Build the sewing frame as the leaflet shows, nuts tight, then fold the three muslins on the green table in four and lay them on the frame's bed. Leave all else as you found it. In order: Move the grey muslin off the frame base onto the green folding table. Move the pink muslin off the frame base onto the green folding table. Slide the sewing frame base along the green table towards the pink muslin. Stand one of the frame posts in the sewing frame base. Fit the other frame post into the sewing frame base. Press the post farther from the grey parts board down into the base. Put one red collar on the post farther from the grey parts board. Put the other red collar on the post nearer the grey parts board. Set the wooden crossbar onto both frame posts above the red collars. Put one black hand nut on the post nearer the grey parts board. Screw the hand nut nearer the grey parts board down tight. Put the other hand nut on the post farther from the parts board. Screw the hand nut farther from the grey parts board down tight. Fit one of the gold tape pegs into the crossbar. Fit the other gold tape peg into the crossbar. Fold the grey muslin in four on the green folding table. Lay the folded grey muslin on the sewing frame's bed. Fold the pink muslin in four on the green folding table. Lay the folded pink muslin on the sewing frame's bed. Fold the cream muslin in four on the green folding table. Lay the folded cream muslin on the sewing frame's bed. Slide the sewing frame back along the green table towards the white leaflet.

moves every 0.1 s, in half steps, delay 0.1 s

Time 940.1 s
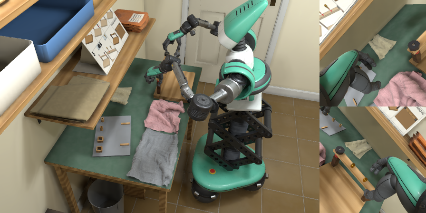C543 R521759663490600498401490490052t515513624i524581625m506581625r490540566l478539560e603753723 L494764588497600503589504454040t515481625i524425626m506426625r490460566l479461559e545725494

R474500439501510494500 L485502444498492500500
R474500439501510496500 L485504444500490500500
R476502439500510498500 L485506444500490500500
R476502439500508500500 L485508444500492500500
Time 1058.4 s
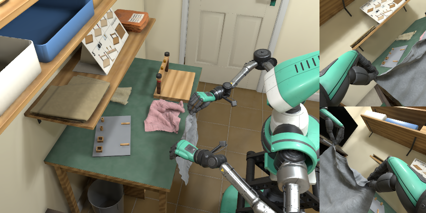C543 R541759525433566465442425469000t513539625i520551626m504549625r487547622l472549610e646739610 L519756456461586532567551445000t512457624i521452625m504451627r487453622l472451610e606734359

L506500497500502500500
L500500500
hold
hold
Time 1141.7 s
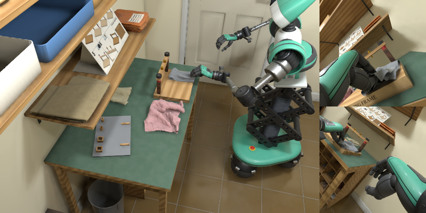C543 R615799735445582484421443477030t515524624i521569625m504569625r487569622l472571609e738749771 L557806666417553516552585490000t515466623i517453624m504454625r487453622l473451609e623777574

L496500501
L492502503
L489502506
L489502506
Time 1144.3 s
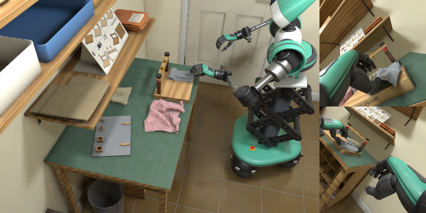C543 R615799735445582484421443477030t515524624i521569625m504569625r487569622l472571609e738749771 L560804666417553516552585490029t515475624i521431625m504431625r487430622l472428609e623776573

L545500490e508498486
L549498487e509502484
L551500487e513506483
L549500487e514506485
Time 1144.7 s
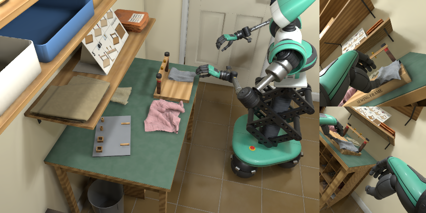C543 R615799735445582484421443477030t515524624i521569625m504569625r487569622l472571609e738749771 L570803663417553516552585490029t515475624i521431625m504431625r487430622l472428609e625776570

L545500488e512504488
L529500491
hold
L500500500
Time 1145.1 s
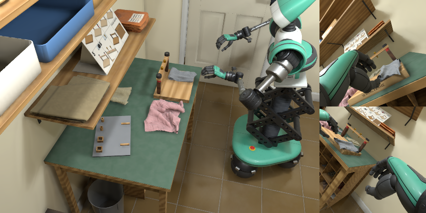C543 R615799735445582484422443477030t515524624i521569625m504569625r487569622l472571609e738749771 L577803661417553516552585490029t515475624i521431625m504431625r487430622l472428609e627777567

hold
hold
B500504500
B501511500
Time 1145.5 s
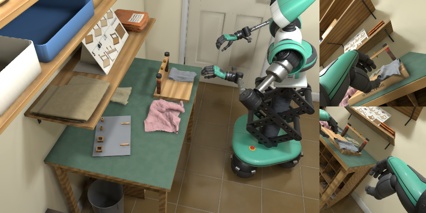C543 R615799735445582484421443477030t515524624i521569625m504569625r487569622l472571609e738749771 L577803661417553516552585490029t515475624i521431625m504431625r487430622l472428609e627777567

B502521500
B503530500
B503539501
B503546501
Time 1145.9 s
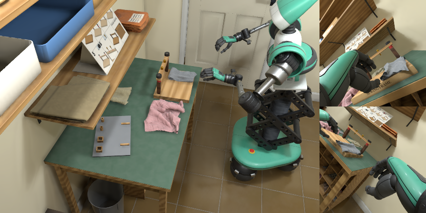C543 R612799726445582484422442477030t515524624i521569625m504569625r487569622l472571609e735749764 L574803653417553516552585490029t515475624i521431625m504431625r487430622l472428609e624777560

B504553501
B505558500
B505563501
B505567501
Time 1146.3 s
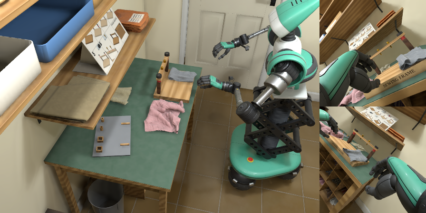C543 R604799705445582484422442477030t515524624i521569625m504569625r487569622l472571609e727749744 L566803631417553516552585490029t515475624i521431625m504431625r487430622l472428609e617777540

B505570501
B506571500
B506571501
B506571501
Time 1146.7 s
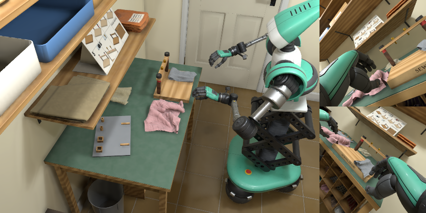C543 R594799677445582484422443476030t515524624i521569625m504569625r487569622l472571609e718749718 L556803603417553516552585490029t515475624i521431625m504431625r487430622l472428609e608777513

B505569501
B505566500
B505561501
B505556501
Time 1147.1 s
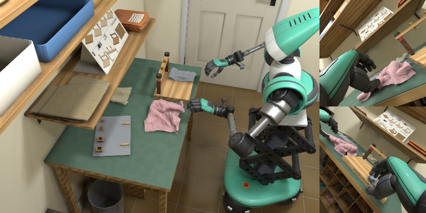C543 R584799650445582484422443476030t515524624i521569625m504569625r487569622l472571609e707749691 L547803576417553516552585490029t515475624i521431625m504431625r487430622l472428609e598777486

B504550501
B503543500
B503535500
B502526500
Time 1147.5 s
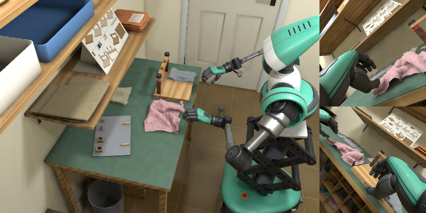C543 R577799631445582484422443476030t515524624i521569625m504569625r487569622l472571609e700749671 L540804557417553516552585490029t515475624i521431625m504431625r487430622l472428609e591777466

B501518500
B501509500
hold
hold
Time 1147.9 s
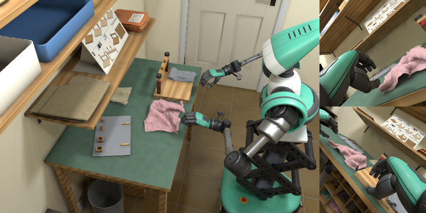C543 R575799625445582484422443476030t515524624i521569625m504569625r487569622l472571609e697749663 L538803551417553516552585490029t515475624i521431625m504431625r487430622l472428609e588777458

hold
hold
hold
L498498498499500496500t500504500i500496500m500496500r500496500l500496500
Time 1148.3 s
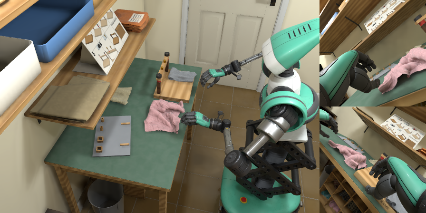C543 R575799625445582484422443476030t515524624i521569625m504569625r487569622l472571609e697749663 L538803552417553515552585490029t515475624i521431625m504431625r487430622l472428609e588777458

L494498499499502492500t500509500i500490500m500491500r500491500l500491500
L489496498498504486500t500514500i500485500m500486500r500488500l500486500
L487496496495504483500t500517500i500483500m500483500r501486500l501487500
L487496496494504479500t500519500i500482500m500482500r500483500l501487498
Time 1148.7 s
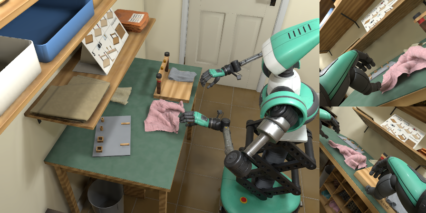C543 R575799625445582484422443476030t515524624i521569625m504569625r487569622l472571609e697749663 L536803551421559516558581488051t515486624i521419626m504420625r487420622l472417609e588776457

L485498496494504477500t500518500i500486500m500483500r500481499l501488496
L485498494494504475500i500489500r500486499l499489495
L487496496494504475500
L491496495494504475500m500498500l499497499
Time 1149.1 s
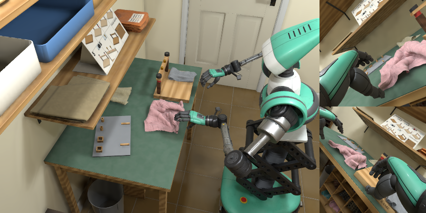C543 R575799625445582484422443476030t515524624i521569625m504569625r487569622l472571609e697749663 L534804550433572515570569483090t515506624i521401626m504401626r487400621l472402605e587772454

L491496497496504474500l500501501
L493498497496504476500l501501501e489476494
L495502497494502477500l500499500
L495506497494502475500
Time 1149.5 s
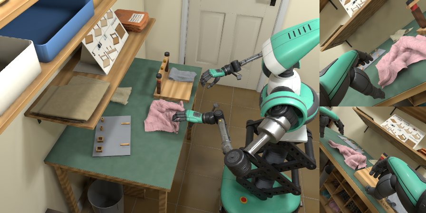C543 R575799625445582484422443476030t515524624i521569625m504569625r487569622l472571609e697749663 L533804550447583514581555479091t515507624i521400626m504400626r488399621l472401605e585767452

L496510499494500475500
L498514498494500475500
L498518498492500475500
L496522499492500475500
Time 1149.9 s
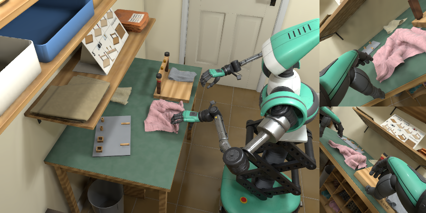C543 R575799625445582484422443476030t515524624i521569625m504569625r487569622l472571609e697749663 L533807549463592510589538476091t515507624i521400626m504400626r488399621l472401605e583765452

L496524501494500477500
L496526501495500481500
L498528498496500487500
L500532498
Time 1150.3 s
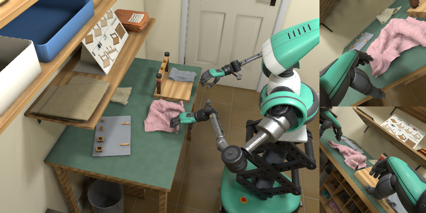C543 R575799625445582484422443476030t515524624i521569625m504569625r487569622l472571609e697749663 L532812549478597506594523475091t515507624i521400626m504400626r488399621l472401605e582764454

L500532500500500498500e501504504
L500528500
L500520500
hold
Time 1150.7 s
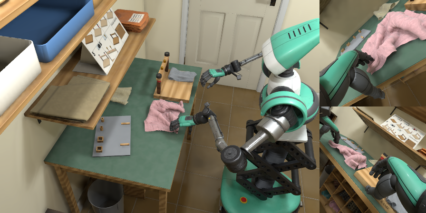C543 R575799625445582484422443476030t515524624i521569625m504569625r487569622l472571609e697749663 L532818549480598505594521474091t515507624i521400626m504400626r488399621l472401605e582765455

hold
hold
L500502500
L500506500
L500510500
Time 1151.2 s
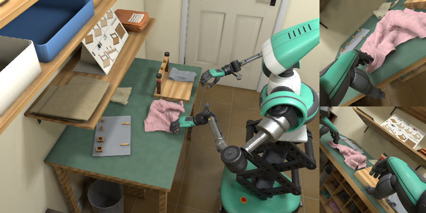C543 R575799625445582484422443476030t515524624i521569625m504569625r487569622l472571609e697749663 L532820549480598505594521474091t515507624i521400626m504400626r488399621l472401605e582766455

L500508500
L500508500
L500506500
hold
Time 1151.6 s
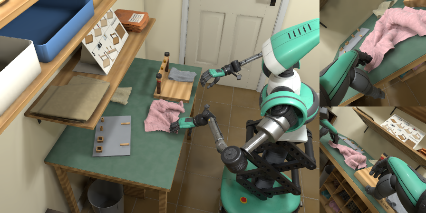C543 R575799625445582484422443476030t515524624i521569625m504569625r487569622l472571609e697749663 L532822549480598505594521474091t515507624i521400626m504400626r488399621l472401605e582767456

L500502500
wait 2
L506502497
L509502494
L515500491
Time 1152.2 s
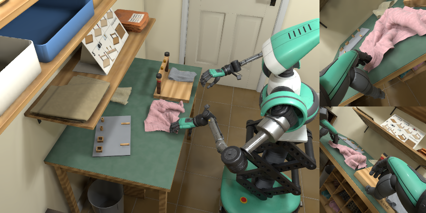C543 R575799625445582484422443476030t515524624i521569625m504569625r487569622l472571609e697749663 L533822549479598505594521475092t515507624i521400626m504399625r488399621l472401605e583767456

L518500489
L520500487
L520500487m500502500
L520500487
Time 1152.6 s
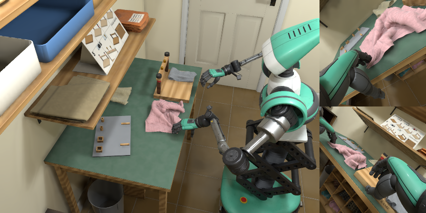C543 R575799625445582484422443476030t515524624i521569625m504569625r487569622l472571609e697749663 L536822547479598505594521474093t515507624i521399625m504398625r488399621l472401605e584767453

L520500488i500501500
L520502488m500502500
L522502488
L522500486
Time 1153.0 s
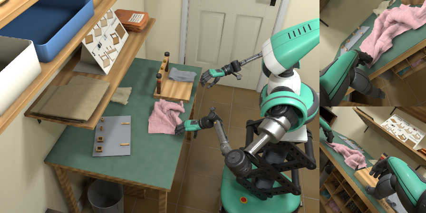C543 R575799625445582484422443476030t515524624i521569625m504569625r487569622l472571609e697749663 L540822545479598506594521474092t515507624i521399625m504399625r488399621l472401605e586767450

L520500487m500503500
L520500487
L520502488
L517502491i500502500e503492491
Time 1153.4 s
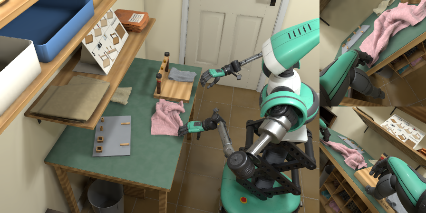C543 R575799625445582484422443476030t515524624i521569625m504569625r487569622l472571609e697749663 L544822542479598505594521474092t515507624i521399625m504400625r488399621l472401605e588766447

L511500494
L505500495
hold
hold
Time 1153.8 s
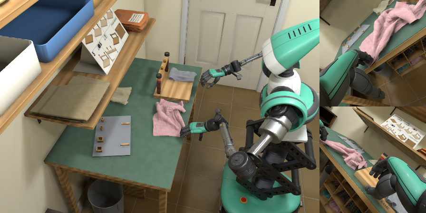C543 R575799625445582484422443476030t515524624i521569625m504569625r487569622l472571609e697749663 L547822540479598505594522474091t515507624i521400625m504400625r488399621l472401605e589765446

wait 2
L506500499i499501501m499502501
L510500498
L512502496
L512502496
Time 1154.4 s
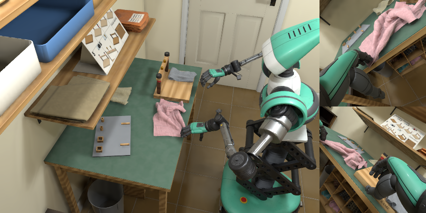C543 R575799625445582484422443476030t515524624i521569625m504569625r487569622l472571609e697749663 L548822540479598505594521474092t515507624i521399625m504399625r488399621l472401605e589765446

L512502496i500502500m500503500
L512502496500500498500
Li501502500m500504500
L504500499
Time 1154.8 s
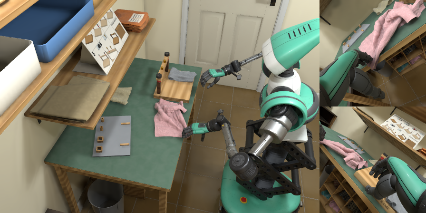C543 R575799625445582484422443476030t515524624i521569625m504569625r487569622l472571609e697749663 L550822539479598505594521475092t515507624i520400625m504398625r488399621l472401605e590765445

hold
Lm501505501
hold
hold
hold
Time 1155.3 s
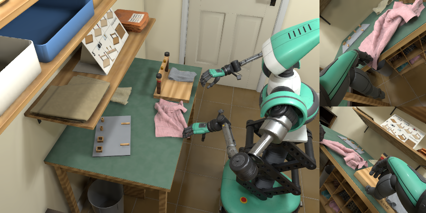C543 R575799625445582484422443476030t515524624i521569625m504569625r487569622l472571609e697749663 L550822539479598505594521475091t515507624i521400625m504399625r488399621l472401605e590765445

Li500499500
hold
L496502501
L492502501
L486502502
L480502503
L478504504
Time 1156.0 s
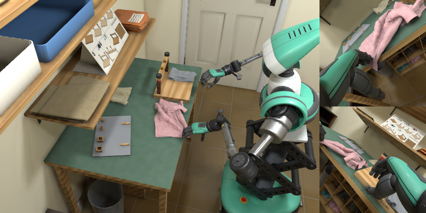C543 R575799625445582484422443476030t515524624i521569625m504569625r487569622l472571609e697749663 L549821540479598505594522475090t515507624i521400625m504403625r488399621l472401605e590765445

L476504504m500496500
L474506504m500493500
L474506502m500491500
L476504502m500490500
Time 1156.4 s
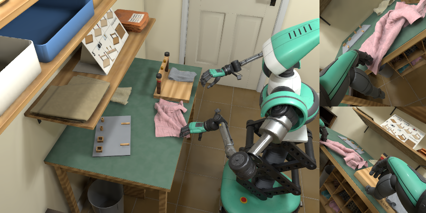C543 R575799625445582484422442476030t515524624i521569625m504569625r487569622l472571609e697749663 L545821540479598505594522475088t515507624i521400625m505407625r488399621l472401605e589765446

L476504502m499490500
L476502504m499492500
L476502504
L480500503
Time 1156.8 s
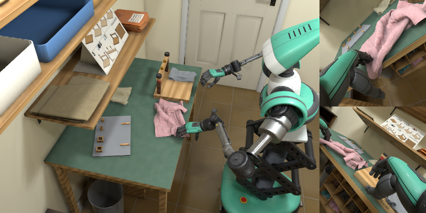C543 R575799625445582484422443476030t515524624i521569625m504569625r487569622l472571609e697749663 L541822541480598505594521474093t515507624i521400625m504398625r488399621l472401605e588765447

L486500502
L492500501m500500501
Lm500502500
Lm500503500
